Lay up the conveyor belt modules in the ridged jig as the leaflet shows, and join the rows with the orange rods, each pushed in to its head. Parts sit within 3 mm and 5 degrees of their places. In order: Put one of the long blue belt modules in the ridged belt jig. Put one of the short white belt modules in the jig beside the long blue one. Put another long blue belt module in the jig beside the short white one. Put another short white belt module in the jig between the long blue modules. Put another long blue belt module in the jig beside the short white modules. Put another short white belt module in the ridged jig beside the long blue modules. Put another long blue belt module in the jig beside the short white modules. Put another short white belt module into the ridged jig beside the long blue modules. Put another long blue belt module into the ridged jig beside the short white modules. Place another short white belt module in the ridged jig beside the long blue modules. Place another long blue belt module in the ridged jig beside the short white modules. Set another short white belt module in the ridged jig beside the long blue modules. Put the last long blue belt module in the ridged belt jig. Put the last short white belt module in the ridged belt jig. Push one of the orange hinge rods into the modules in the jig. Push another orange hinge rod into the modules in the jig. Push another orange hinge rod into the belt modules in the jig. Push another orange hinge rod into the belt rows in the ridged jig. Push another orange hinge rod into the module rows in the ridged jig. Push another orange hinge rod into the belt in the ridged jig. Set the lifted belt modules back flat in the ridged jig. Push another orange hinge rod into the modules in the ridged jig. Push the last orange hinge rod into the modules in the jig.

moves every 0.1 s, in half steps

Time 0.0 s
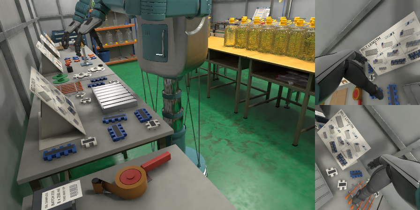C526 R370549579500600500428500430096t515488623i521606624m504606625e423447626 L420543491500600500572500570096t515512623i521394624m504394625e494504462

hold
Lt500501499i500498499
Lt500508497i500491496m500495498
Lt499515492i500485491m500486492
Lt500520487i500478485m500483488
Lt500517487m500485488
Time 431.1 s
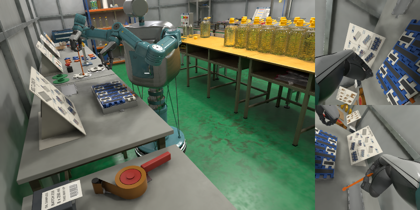C526 R364563598495600493473492404000t518536606i519553608m507545562e350542689 L425577544518590461591500541000t515457624i516446626m506456570e491562532

L503484497e503476497
L503482497i501504499e505474496
L501478497e505472496
L501478497e505472496
L501480497e504472498
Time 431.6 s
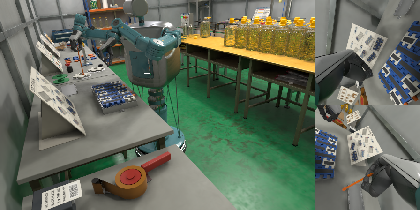C526 R364563598495600493473492404000t518536606i519553608m507545562e350543689 L425572543518590461591500541000t515457624i517446626m506456568e492555531

L501482497e506474498
L501486497e506478498
L501492497e507482497
L499494498t500497499i500503499e503484501
hold
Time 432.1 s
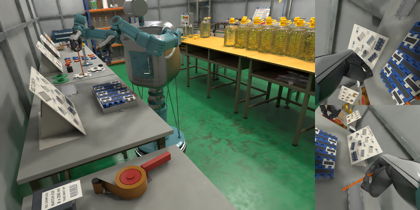C526 R364563598495600493473492404000t518536606i519553608m507545562e350543689 L425569543518590461591500541000t515458624i517446626m506456568e493550530

hold
Li501503499
hold
R501492502 L503492501e495504504
R501476502e497504488 L503476503498500501500e493504509
R503460501e495504478 L502460504e491496515
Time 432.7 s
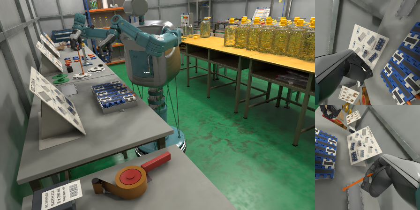C526 R364560598495600493473492404000t518536606i519553608m507545562e350542688 L426566543518590460591500541000t515458624i517446626m506456568e493550531

R501456502500500500500e497498477 L501454502e490490517
R500458500e499496477 L499458498e492490517
R499470498e501500478 L498470496e497486514
R498488496e500512480 Li500502499e501492508
Re500516485 L499500498500500500500
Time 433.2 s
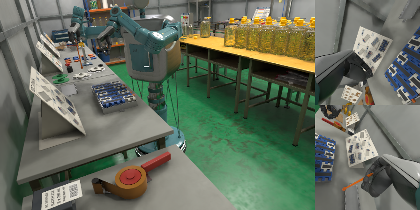C526 R364551598495600493473492404000t518536606i519553608m507545562e349543682 L426557543518590460591501541000t515458624i517446626m506456568e491547535

R499502498
hold
hold
L503508492503500501500e515496494
L509520481507500501500t500508501i499492502m500500501e535494485
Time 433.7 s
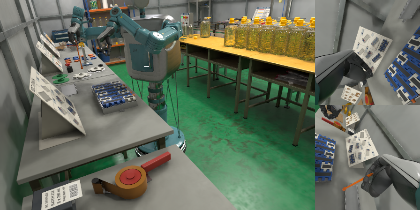C526 R364552598495600493473492404000t518536606i519553608m507545562e349544681 L425558543518590460591500541000t515458624i517446625m506456568e493547534

Rt501503500i501495497 L515530469516500506500t499531503i498471503m500501503e558500479
L518536462525500513500t500547501i498456500m500500505e571516478
L519538459532500514500t500542498i499461497m500500505
L519538459535500515500t501525497m500500502
L519536459533500516500i501493498m500500502
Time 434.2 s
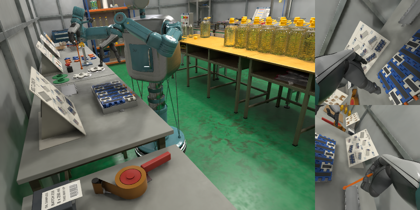C526 R364552598495600493473492404000t519535607i519553608m507545562e349544681 L430568533508598483591499541061t515504625i515401626m506457574e509553530

L520536461533500516500m500500501
L518536462535500515500e552548508
L517538460535500515500i500497499e546546511
L519540459533500516500t500499500
R500502500502500499500 L519540459533500516500
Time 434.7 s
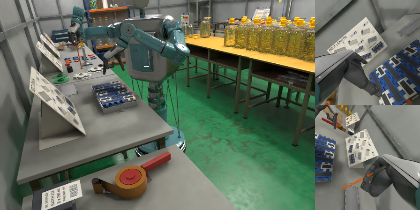C526 R364552598495600493473492404000t519535607i519553608m507545562e349544682 L434577525495599512591499541063t515508624i515403626m506457574e523564531

L519538459533500516500i500497499
L518538462533498516500
L518540462533498516500
L518540462535500515500
L517542460535500515500
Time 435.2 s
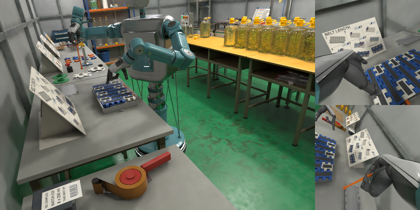C526 R364552598495600493473492404000t519535607i519553608m507545562e349544681 L439588514480587545591500541062t515507624i515403626m506457574e529572535

L517542460533500516500
Rt500504498i501496497 L518542462532500514500
L517544464532500514500
L513548470532500514500
L509554476532500514500
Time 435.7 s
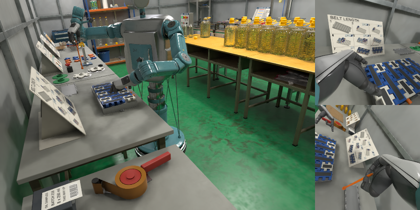C526 R364552598495600493473492404000t518535606i519553607m507545562e349544681 L443599506469565569591500541062t515507624i515403626m506457574e524577537

L505562491524498511500
L498566505517498508500
L495556513508500503500
L495538513
L496524511
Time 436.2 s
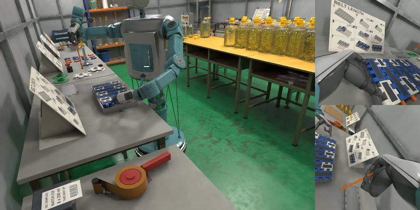C526 R364552598495600493473492404000t518535606i519553607m507545562e349544681 L442613507465553577591500541062t515507624i515403626m506457574e517581539

L498514505
L499506503
hold
hold
Lt500503499i500493498
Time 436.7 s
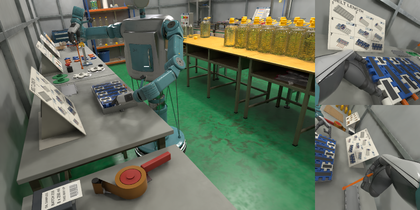C526 R364552598495600493473492404000t518535606i519553607m507545562e349544681 L442615508465553577591500541062t515507624i515403626m506457574e517582540

Lt500505499i500491498
Lt500505499
hold
hold
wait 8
L498500501
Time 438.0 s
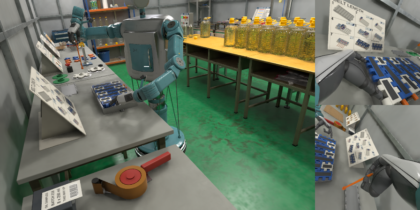C526 R364552598495600493473492404000t518535606i519553607m507545562e349544681 L442615508465553577591500541072t515512623i515395624m506457574e517582540

L497502503
L497504503
L498504505
L498504505
L498504505
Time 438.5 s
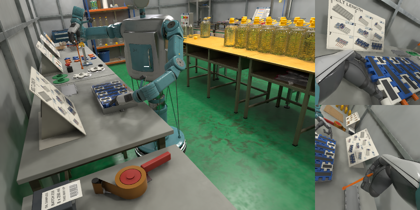C526 R364552598495600493473492404000t518535606i519553607m507545562e349544681 L441615509465553577591500541072t515512623i515395624m506457574e517583540

L497504503
L497504503
L495504504
L496504506
Rt500504498i500497498 L498504505
